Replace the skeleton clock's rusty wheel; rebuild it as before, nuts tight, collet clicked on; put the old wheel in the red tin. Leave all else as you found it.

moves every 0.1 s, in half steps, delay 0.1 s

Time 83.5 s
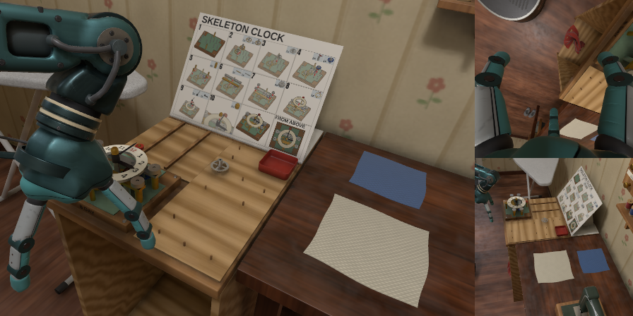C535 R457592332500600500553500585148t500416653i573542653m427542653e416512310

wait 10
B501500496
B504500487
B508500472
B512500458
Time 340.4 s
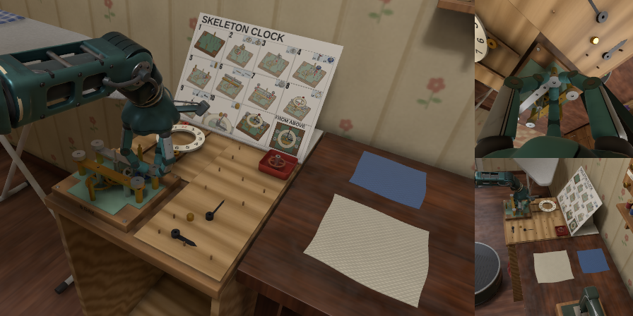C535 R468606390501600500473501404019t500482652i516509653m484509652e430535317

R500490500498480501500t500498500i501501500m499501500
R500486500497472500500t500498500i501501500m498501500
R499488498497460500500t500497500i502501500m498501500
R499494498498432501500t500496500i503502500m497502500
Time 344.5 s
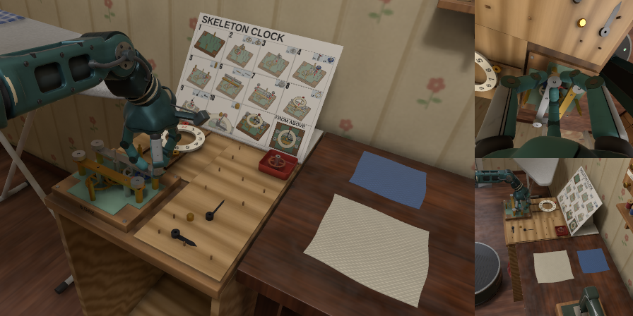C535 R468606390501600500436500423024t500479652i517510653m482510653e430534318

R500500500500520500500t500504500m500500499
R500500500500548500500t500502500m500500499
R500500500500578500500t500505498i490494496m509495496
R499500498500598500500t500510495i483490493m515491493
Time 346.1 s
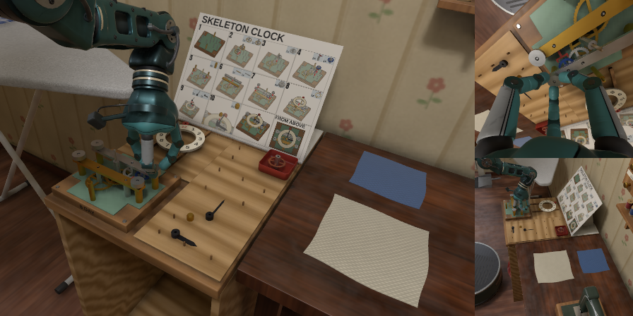C535 R469606389502600499520500598018t500483652i516509652m486508652e447518354

R498500504504616502500t500514493i481487488m517489489
R498500504503616500500i480487488m518488489
R498500504503616500500i480487488m518488489
R501500504503616500500i480487488m518488489
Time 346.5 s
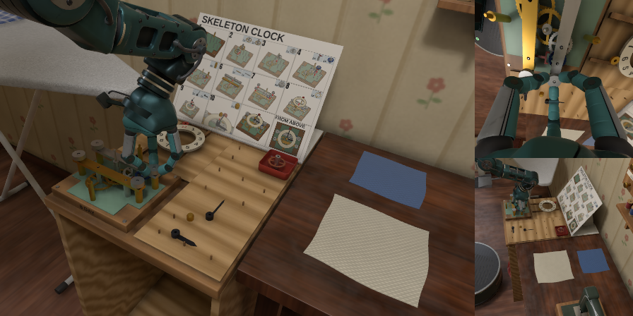C535 R468606389501600499585500552018t500483652i516509652m486508652e451520347

R500500503503616500500i481487488m519488488
R500500500501598502500i482488488m520487487
R501500497501568502500i483488489m521486487
R499500498500538500500i483488489m521485487
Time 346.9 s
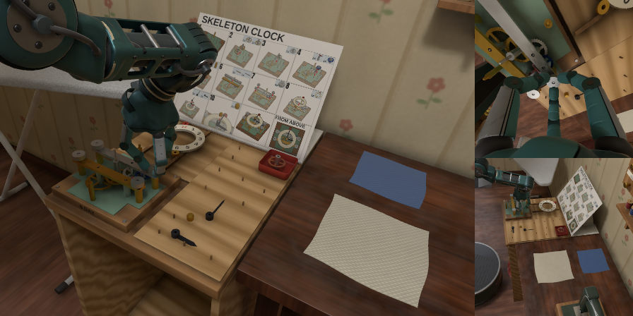C535 R468606390500600499599499488018t500484651i514508652m484509653e448526338

R498502497502516499500i484489490m521485486
Rt500508496i488493493m515491491
R494508499500500500500i487492492m516490490
Rt500509496i486492491m517490490
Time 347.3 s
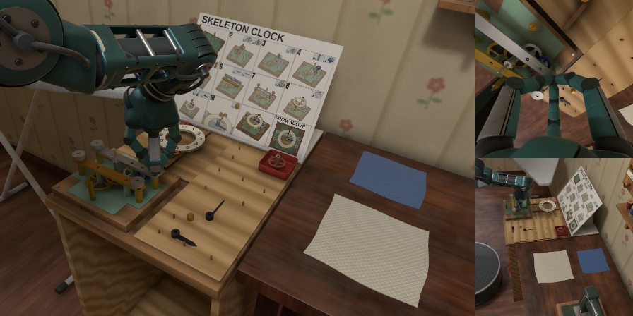C535 R469605390500600500596500471010t500487650i511506650m487508651e446528335

Rt500506496i488493492m515491491
R494508499500498500500t500499500i497499498m506497497
R496506501500492500500t500491502i507504501m496502500
R496502501498484501500t500489503i510506502m493504501
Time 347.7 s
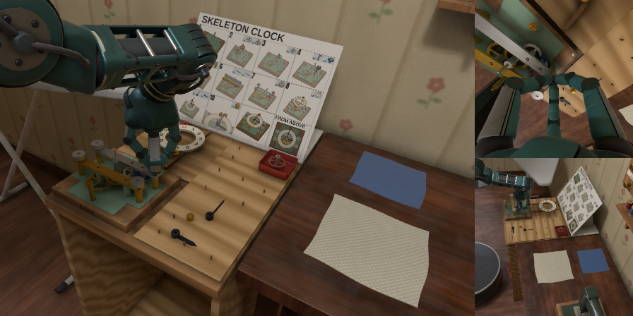C535 R469605390500600501596500471010t500487650i511506650m487508651e446528335

R496496501498474501500t500487504i512507503m491505502
R499490498499466498500t500493502i507504502m492505502
R502490499501444497500t500498500i502501501m496502501
R502494499500414500500t500501500m499500500
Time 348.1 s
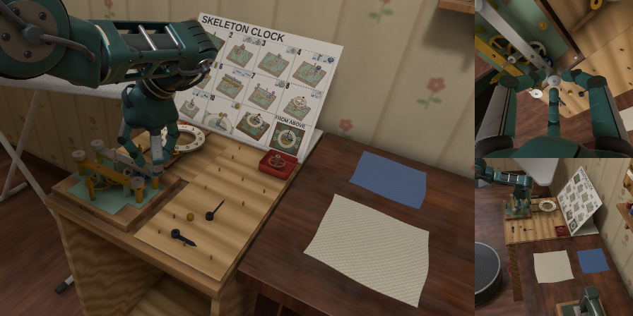C535 R468604390501600500600499491033t500475653i521512652m478512653e448526338

R500498500498394501500m501499500
R500498500497388499500
R498500501497386499500
R498500501498386501500
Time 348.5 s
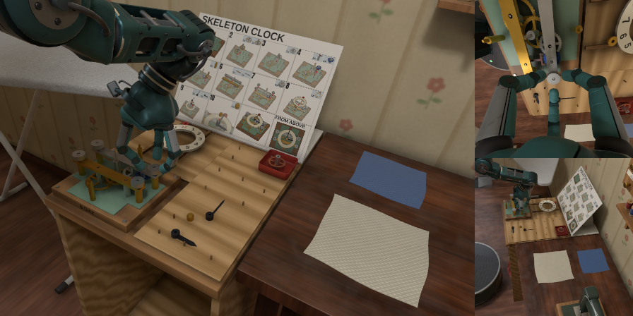C535 R468603390501600500585499553032t500476653i521512653m479512653e450521347

R499498498500386500500
R499498498499388498500
R499500498499388498500
R500500503499388498500
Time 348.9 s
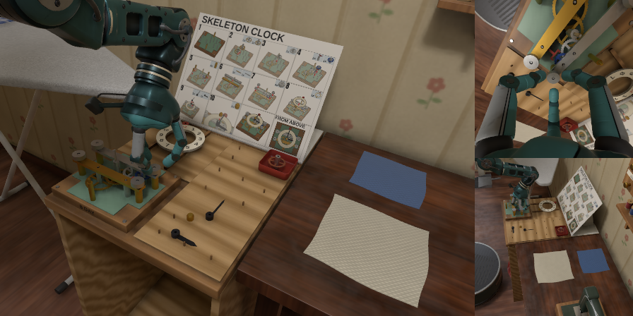C535 R468603390500600500511500599031t500476653i520512653m479512653e444520351

R498502501499386498500
R500500500499386498500
R500496497499406498500
R499488496500434500500
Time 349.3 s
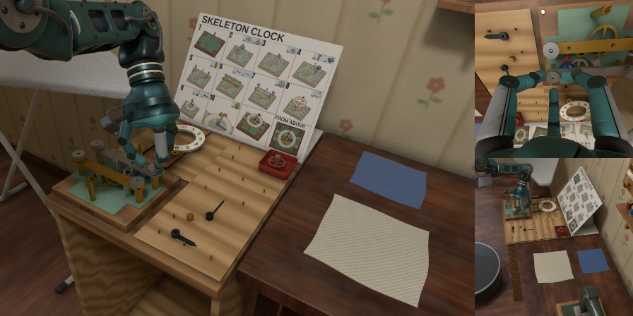C535 R468603390500600500437500577031t500476653i520512653m479512653e436527342

R499484498500458500500
R498486501500470500500
R498492501500480500500
R500496500
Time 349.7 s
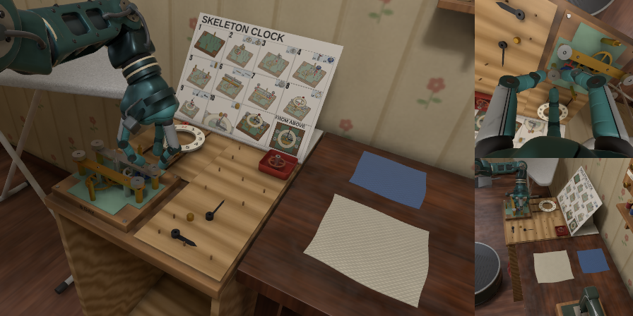C535 R468600389500600500418500557031t500476653i520512653m479512653e434529338

hold
hold
hold
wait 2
R500486500t500497500i503501500m498501500
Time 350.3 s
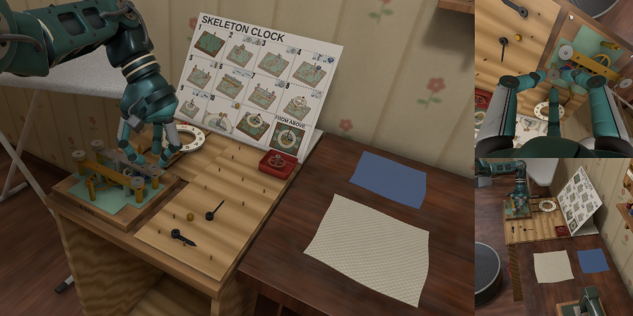C535 R468600389500600500416500554031t500476653i520512653m479512653e434529337

R501472504500498500500t500492500i507504500m493504500
R503460518500488500500t500486500i512507500m488507500
R503454537500472500500t500483500i515509500m485509500
R508458565500450500500t500482500i517510500m484509500
